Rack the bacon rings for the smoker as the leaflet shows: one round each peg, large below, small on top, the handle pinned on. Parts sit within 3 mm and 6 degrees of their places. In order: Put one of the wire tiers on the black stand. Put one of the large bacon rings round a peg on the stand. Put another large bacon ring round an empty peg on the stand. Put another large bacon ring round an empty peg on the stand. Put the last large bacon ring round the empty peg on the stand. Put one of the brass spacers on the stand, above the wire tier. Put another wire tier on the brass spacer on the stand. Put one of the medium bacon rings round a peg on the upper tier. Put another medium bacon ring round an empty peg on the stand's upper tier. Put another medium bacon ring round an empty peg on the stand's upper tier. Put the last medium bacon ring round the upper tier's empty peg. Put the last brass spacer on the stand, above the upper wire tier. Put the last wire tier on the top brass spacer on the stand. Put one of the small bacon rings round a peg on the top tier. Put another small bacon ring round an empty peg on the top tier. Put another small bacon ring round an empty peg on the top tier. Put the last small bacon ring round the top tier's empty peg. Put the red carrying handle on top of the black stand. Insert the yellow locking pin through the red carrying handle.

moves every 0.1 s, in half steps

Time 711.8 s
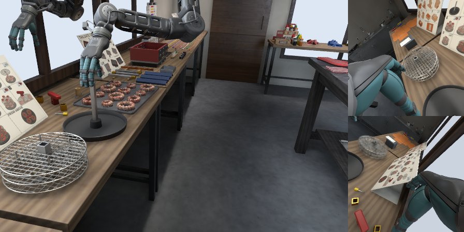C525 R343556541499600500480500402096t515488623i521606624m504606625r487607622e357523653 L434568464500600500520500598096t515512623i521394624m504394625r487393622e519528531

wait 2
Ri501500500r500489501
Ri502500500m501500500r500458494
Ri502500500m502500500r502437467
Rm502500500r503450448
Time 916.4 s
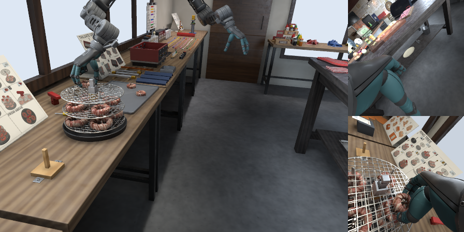C525 R416583502500600500416500445048t515514624i524577626m506577626r490543556e401526600 L594567626500600500415500552096t515512623i521394624m504394625r487393622e561528729

Rt500497500i500504500m500504500
hold
Rt500499500r500499502
R500496500t500496500i500505500m500505500r500499505
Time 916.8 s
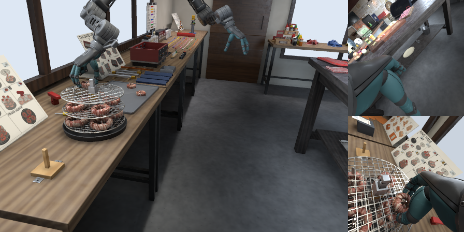C525 R416583502500600500416500445053t515512624i524580626m506580626r490542557e401526600 L594567626500600500415500552096t515512623i521394624m504394625r487393622e561528729

R500476500t500493500i500508500m500508500r500497506
R499456506r500498506
R494454530r500499505e473490525
R489472560e465494549
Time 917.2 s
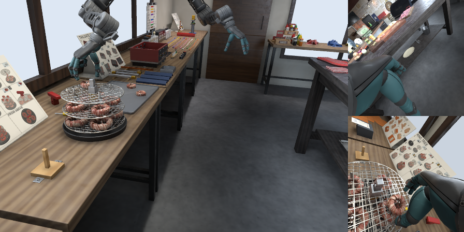C525 R415575506500600500416500445067t515506625i524588626m506588626r490540564e398524602 L594567626500600500415500552096t515512623i521394624m504394625r487393622e560528729

R485504584r500500502e467502571
R486532592e473508584
R486544595e477506589
R485548598e479500590
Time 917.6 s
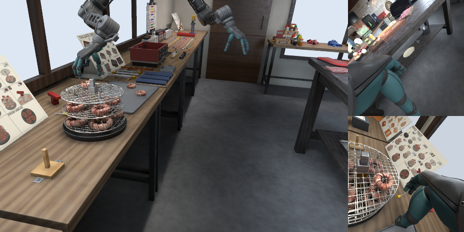C525 R412581525500600500416500445068t515505624i524588626m506588626r490540566e392525619 L594567626500600500415500552096t515512623i521394624m504394625r487393622e560528729

R486546595e484496589
R487546597e486492588
R486546595e489488586
R484546596e491484585
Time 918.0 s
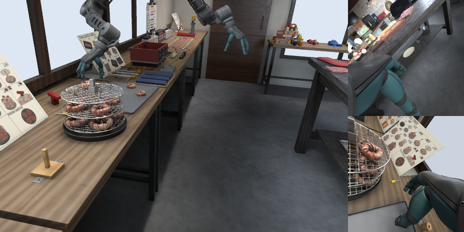C525 R409591545499600500416500445068t515505624i524588626m506588626r490540566e389524637 L594567626500600500415500552096t515512623i521394624m504394625r487393622e560528729

R486546595499500498500e494480583
R486546595e497478580
R486546595e501476575
R486548595e504474572
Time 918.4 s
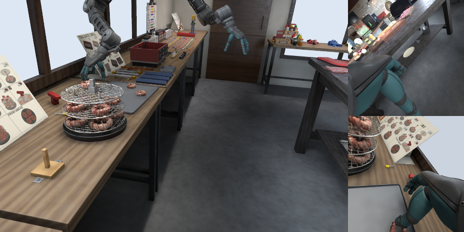C525 R406601565500600500417500445068t515505624i524588626m506588626r490540566e388519653 L594567626500600500415500552096t515512623i521394624m504394625r487393622e561528729

R486548592e508476564
R488550584e499474543
R493548555e489482509
R495542525e492496491
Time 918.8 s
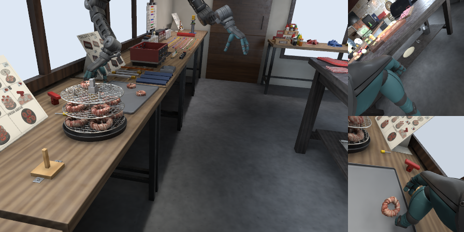C525 R404611579500600500417500445068t515505624i524588626m506588626r490540566e388514662 L594567626500600500415500552096t515512623i521394624m504394625r487393622e561528729

R499524506e499504491
R501510502
hold
R500500500
R502500499
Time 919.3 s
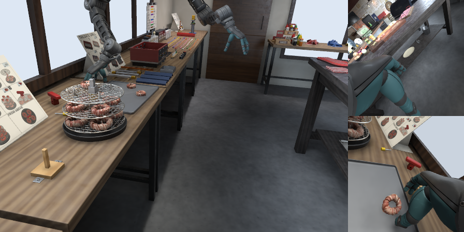C525 R404613579500600500417500445068t515505624i524588626m506588626r490540566e388515661 L594567626500600500415500552096t515512623i521394624m504394625r487393622e560528729

R510514486
R520530475e503526460
R519540478e494520447
R508538490e490510452
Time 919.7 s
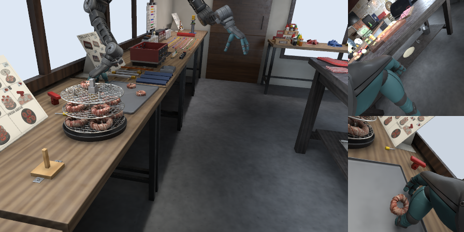C525 R407618576500600500417500445068t515505624i524588626m506588626r490540566e388518655 L594567626500600500415500552096t515512623i521394624m504394625r487393622e560528729

R500526500e493504471
hold
R500500500
hold
